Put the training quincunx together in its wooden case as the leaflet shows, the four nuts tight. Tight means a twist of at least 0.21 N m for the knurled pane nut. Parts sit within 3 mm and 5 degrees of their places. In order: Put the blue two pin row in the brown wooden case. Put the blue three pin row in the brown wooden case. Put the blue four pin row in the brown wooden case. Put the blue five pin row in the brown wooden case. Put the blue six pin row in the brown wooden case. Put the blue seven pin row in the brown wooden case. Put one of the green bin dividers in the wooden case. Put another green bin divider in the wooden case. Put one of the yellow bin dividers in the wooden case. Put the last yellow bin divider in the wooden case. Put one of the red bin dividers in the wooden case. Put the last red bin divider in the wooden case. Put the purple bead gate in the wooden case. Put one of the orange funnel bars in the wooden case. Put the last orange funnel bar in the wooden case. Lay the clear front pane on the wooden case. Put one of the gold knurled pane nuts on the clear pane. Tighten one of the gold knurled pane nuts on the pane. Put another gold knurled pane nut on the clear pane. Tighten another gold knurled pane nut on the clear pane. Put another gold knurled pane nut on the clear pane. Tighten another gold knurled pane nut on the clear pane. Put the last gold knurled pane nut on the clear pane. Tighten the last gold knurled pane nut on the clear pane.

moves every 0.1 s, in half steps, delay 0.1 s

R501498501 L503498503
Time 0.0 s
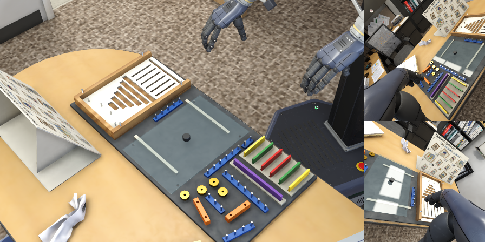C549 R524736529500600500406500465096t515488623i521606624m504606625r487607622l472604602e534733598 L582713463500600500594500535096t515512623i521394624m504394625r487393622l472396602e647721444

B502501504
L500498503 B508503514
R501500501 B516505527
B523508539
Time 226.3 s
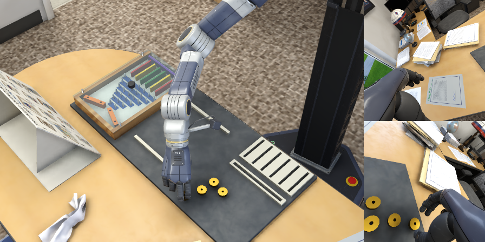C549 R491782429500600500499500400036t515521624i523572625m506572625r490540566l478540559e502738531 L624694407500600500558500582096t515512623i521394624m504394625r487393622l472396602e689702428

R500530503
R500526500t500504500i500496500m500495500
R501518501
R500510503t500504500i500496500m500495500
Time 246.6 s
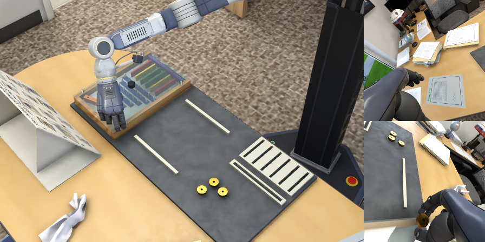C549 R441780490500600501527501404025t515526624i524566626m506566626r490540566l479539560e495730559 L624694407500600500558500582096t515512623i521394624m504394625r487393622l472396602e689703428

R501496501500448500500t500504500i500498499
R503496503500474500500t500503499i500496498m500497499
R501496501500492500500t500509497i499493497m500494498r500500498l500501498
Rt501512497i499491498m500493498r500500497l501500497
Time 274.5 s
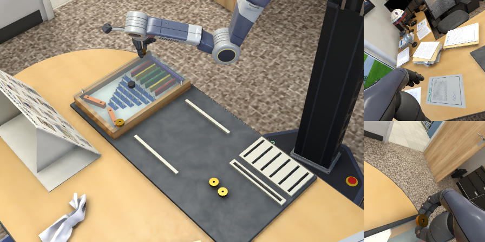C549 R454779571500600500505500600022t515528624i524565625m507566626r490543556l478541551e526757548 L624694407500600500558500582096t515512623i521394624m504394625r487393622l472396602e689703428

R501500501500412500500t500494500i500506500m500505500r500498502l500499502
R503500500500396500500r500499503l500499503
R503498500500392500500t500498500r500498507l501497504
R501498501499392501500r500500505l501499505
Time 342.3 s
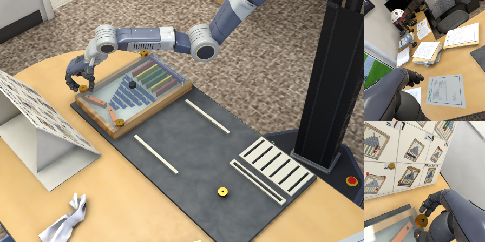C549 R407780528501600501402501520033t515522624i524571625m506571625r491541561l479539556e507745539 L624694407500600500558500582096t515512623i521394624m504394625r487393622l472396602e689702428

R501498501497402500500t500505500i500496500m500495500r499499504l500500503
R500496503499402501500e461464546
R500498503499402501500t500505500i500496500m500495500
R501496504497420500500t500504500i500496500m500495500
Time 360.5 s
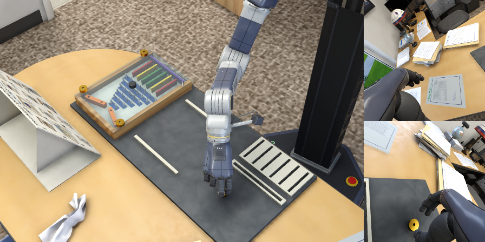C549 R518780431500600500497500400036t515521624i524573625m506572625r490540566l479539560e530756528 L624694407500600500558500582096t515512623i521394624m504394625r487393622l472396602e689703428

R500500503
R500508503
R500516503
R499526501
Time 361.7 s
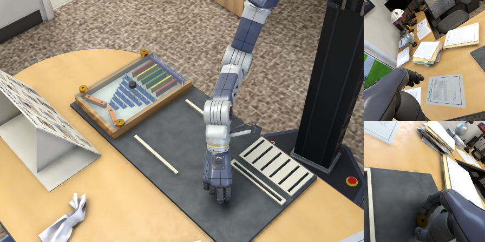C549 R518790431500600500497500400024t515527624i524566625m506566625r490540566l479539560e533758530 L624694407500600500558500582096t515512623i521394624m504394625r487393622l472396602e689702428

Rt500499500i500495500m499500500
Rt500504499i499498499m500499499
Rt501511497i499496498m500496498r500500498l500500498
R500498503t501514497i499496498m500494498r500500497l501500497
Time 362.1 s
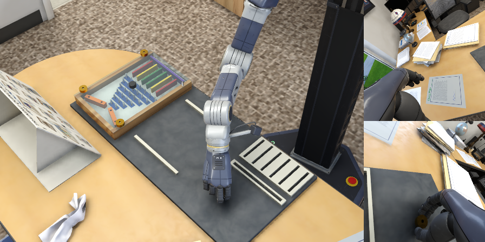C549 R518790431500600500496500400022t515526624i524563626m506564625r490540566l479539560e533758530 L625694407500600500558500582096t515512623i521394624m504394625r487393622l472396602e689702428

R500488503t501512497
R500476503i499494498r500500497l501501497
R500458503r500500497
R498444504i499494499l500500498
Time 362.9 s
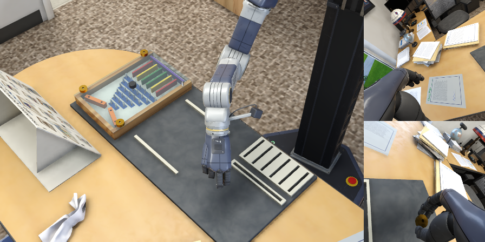C549 R517774434500600500496499400020t515529624i524563626m506564625r490540559l479540553e530756528 L624694407500600501558500582096t515512623i521394624m504394625r487393622l472396602e689702428

R477480586501504499500t501512497m500493498
R472492604500506500500t501514496i499493497m500492497r500501499l500501499
R469498615500506500500t501516496i499492498l500501499
R467500619501508499500r499501499
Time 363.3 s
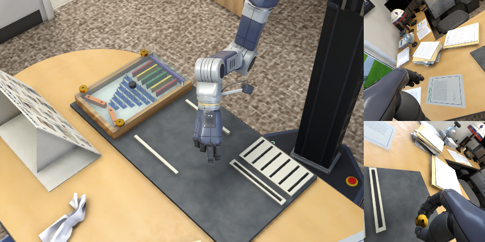C549 R511770454500600499493499400020t515528624i524563625m507564625r490542557l478541551e537760537 L624694407500600501558500582096t515512623i521394624m504394625r487393622l472396602e689703428

R467500619501508499500r499501499
R469500621503508500500t502516495
R469502621503508500500
R467502619500510500500
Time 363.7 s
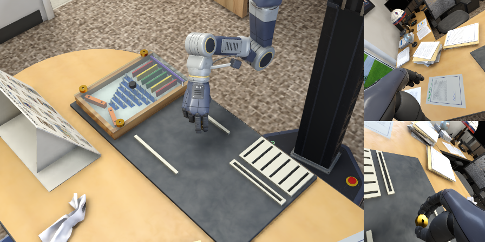C549 R504770480500600499486499401019t515529624i524562626m507564625r490542556l478542551e551763546 L624694407500600500558500582096t515512623i521394624m504394625r487393622l472396602e689703428

R467500619500510500500
R467500619503508500500
R469502618503508500500
R469502615501508499500
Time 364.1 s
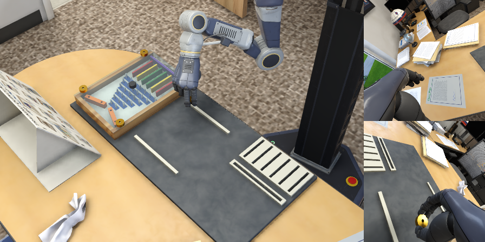C549 R497770506500600499479499402019t515529624i524562626m507564625r490542556l478542551e559763546 L624694407500600500558500582096t515512623i521394624m504394625r487393622l472396602e689703428

R471502603501508499500
R475504587500508500500
R483508566501506499500
R488510548501506499500
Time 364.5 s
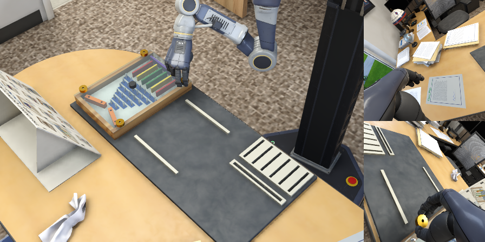C549 R492771525500600499474499404019t515529624i524562626m507564625r490542556l478542551e556763545 L624694407500600500558500582096t515512623i521394624m504394625r487393622l472396602e689703428

R491512531
R495512518501502501500
R498508510501502501500
hold
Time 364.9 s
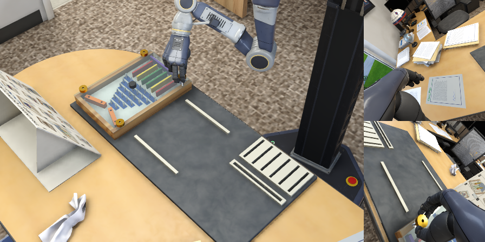C549 R490773532500600500471500404019t515529624i524562626m507564625r490542556l478542551e555763545 L624694407500600500558500582096t515512623i521394624m504394625r487393622l472396602e689703428

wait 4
R501500501
hold
R501500501
hold
hold
R500500500
R500504500
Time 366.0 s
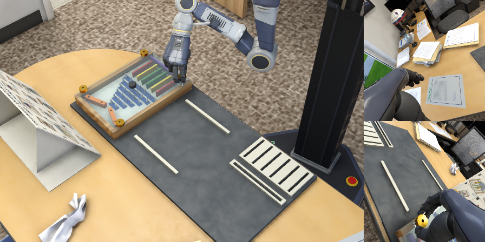C549 R490774533500600500470500404019t515529624i524563626m507564625r490542556l478542551e556763544 L624694407500600500558500582096t515512623i521394624m504394625r487393622l472396602e689702428

R501510501
R501512501
R500510503
R500510503
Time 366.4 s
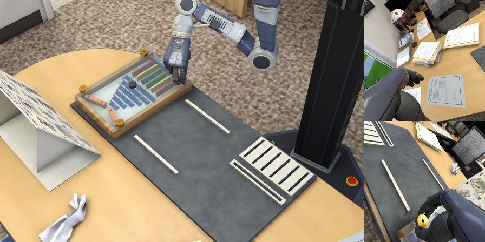C549 R490776532500600500470500404019t515529624i524563626m507564625r490542556l478542551e557763544 L624694407500600500558500582096t515512623i521394624m504394625r487393622l472396602e689702428

R501510501
R501510501
R501510501
R501508501
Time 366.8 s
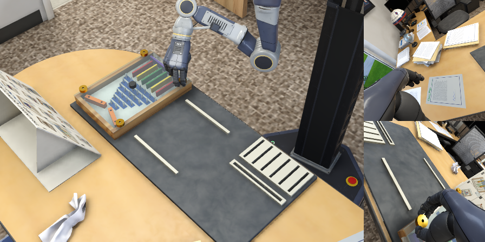C549 R490778532500600500470500404019t515529624i524562626m507564625r490542556l478542551e558763544 L624694407500600500558500582096t515512623i521394624m504394625r487393622l472396602e689702428

R500506500
hold
R501502501
hold
hold
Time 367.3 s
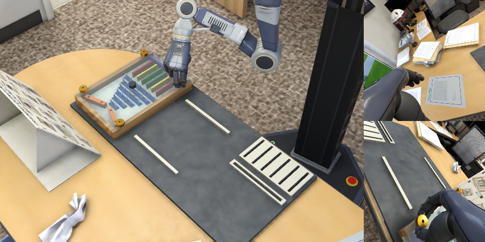C549 R490779532500600500470500405019t515528624i524562625m507563625r490542556l478542551e559763544 L624694407500600500558500582096t515512623i521394624m504394625r487393622l472396602e689702428

R500500503499520499500
R500500503499544499500
R501502501500574500500
R500502500501600499500e602478477
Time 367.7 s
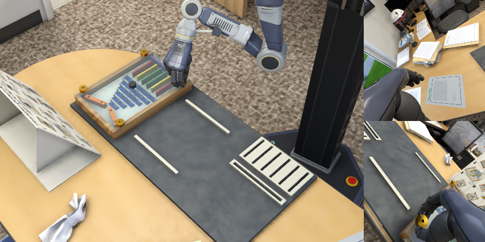C549 R490779533500600500449500414019t515528624i524562625m507563625r490542556l478542551e563762543 L624694407500600500558500582096t515512623i521394624m504394625r487393622l472396602e689703428

R501502501501606499500
R501502501501602501500t504516496m499491497
R501502501501598501500
R501502501500596500500e536484491
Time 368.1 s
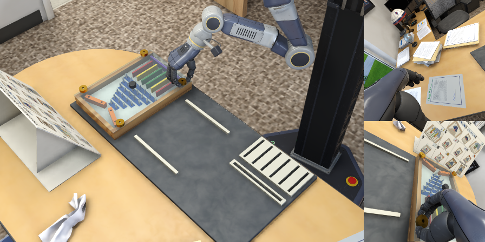C549 R490779532501600500403501475019t515529624i524562625m506564625r490542556l478542551e584757540 L625694407500600500558500582096t515512623i521394624m504394625r487393622l472396602e689702428

R500502500500596500500
R500502500500596500500
R500502500500592500500t503512497i499494498m500493497
R500502500500576500500t501505499i499498499m500497499
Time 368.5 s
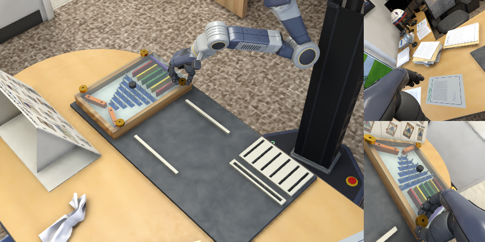C549 R490779532500600499411500546019t515529624i524562626m506564625r490542556l478542551e585756539 L624694407500600500558500582096t515512623i521394624m504394625r487393622l472396602e689702428

R501502501501554499500t500499500i500501500m500501500
R500500503501514499500t500498500i500502500m500502500
R500500503500474500500t500497500i500503500m500503500
R501500501499438499500t500496500i500504500m500504500
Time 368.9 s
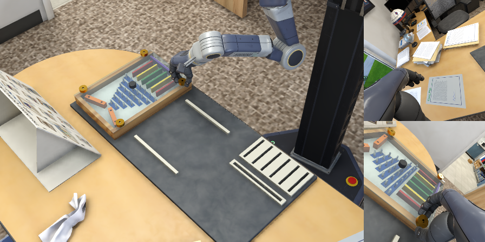C549 R489779532500600500425500567023t515527624i524564626m506566625r490542556l478542551e575760542 L624694407500600500558500582096t515512623i521394624m504394625r487393622l472396602e689702428

R501500501499416499500t500495500i500507500m500505500r500498503l500499501
R500500503500408500500t500497500r500498506l501498505e547478483
R498500504500406503500r500498506l500499504
R498498504499404501500r500500503l501498504
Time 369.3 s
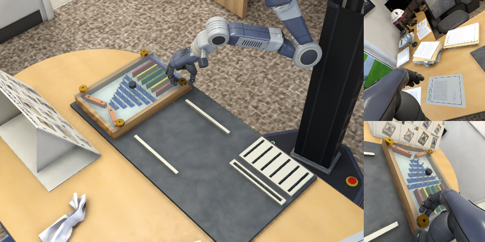C549 R490780532502600500401502510033t515523624i524571626m506571625r490540560l478540554e587755538 L625694407500600500558500582096t515512623i521394624m504394625r487393622l472396602e689702428

R500498503499400501500r500500502l501498503
R500500503499398501500t500504500i499496500m500497500r500500504l501499504
R497500503499394501500t500505500i499494500m500495500
R499498501499390501500t500505500m500495500
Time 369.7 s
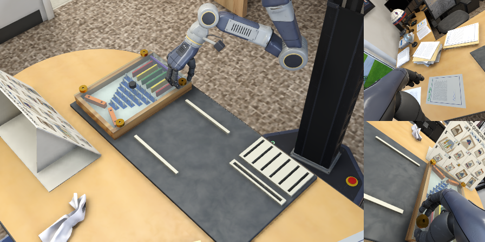C549 R490779532501600500416501446033t515523624i524571626m506571625r490540564l479538558e579758540 L624694407500600500558500582096t515512623i521394624m504394625r487393622l472396602e689702428

R500498503499412499500t500504500i500494500m500495500
R498498504499440499500t500499500i500495500m500495500
R500500503499468499500i500494500m500495500
Ri500499500m500495500
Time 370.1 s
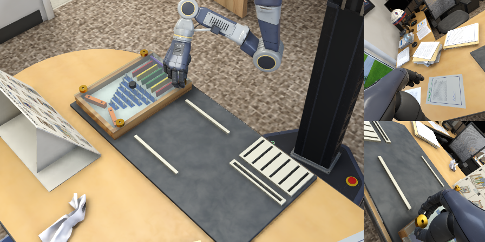C549 R490779532499600500466499406023t515526625i524564626m506564625r490540566l479539559e561762543 L624694407500600500558500582096t515512623i521394624m504394625r487393622l472396602e689702428

Rt500503499i500497499m500499499
R503500503501500499500t500510498i499494498m500497498r500500499l500501499
Rt501516496i499491497m500494497r500500497l501500497
R501500504500502500500t501517496i498489497m500491497l501500497
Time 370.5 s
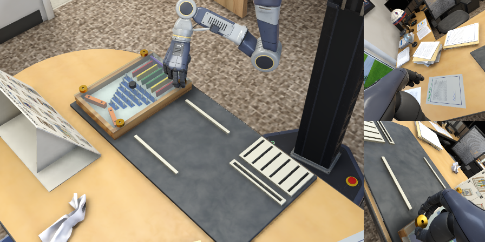C549 R490779532500600500470500405021t515527624i524563626m506562625r490540565l479539559e559762544 L624694407500600500558500582096t515512623i521394624m504394625r487393622l472396602e689702428

R503500503500518500500r500500497l501500497
R503500503501540499500r500500497l501500497
R503502503501570499500t503516495
R503502503500598500500m499491496r500500497l500500498e600482477
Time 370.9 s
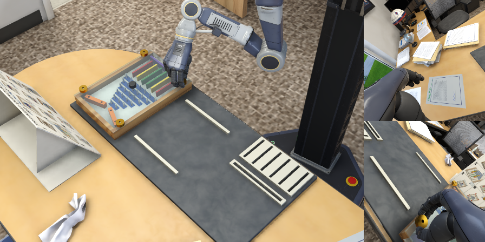C549 R490779532500600500450500413019t513528624i524563626m506562625r490540561l479539555e563762543 L624694407500600500558500582096t515512623i521394624m504394625r487393622l472396602e689702428

R503502503500606500500
R503502503500604500500i499489496r500501497l500501498
R503502503500600500500e567470489
R503502503500598500500
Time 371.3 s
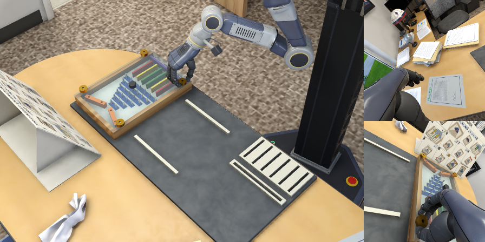C549 R490779533501600500404501473019t514529624i524563626m506562625r490540558l479540553e583757540 L624694407500600500558500582096t515512623i521394624m504394625r487393622l472396602e689702428

R503502500500596500500t504515496r500501498l500501499
R503502500500596500500
R501500501500594500500t504513497i498490497m500492497r500501499
R501500501500580500500t501505499i499496499m500497499
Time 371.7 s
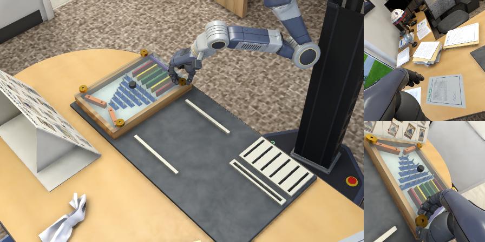C549 R490779533500600499410501544019t514529624i525563626m506562625r490541556l478541551e586756539 L624694407500600500558500582096t515512623i521394624m504394625r487393622l472396602e689702428

R501500501500558500500t499500500i500501500m500501500r500499501l500499501
R500500500501518499500t500499500i500502500m500502500r500499501
R500500500501476499500t500497500i500503500m500503500
R501500501499442499500t501496500i500504500m500504500e563478476
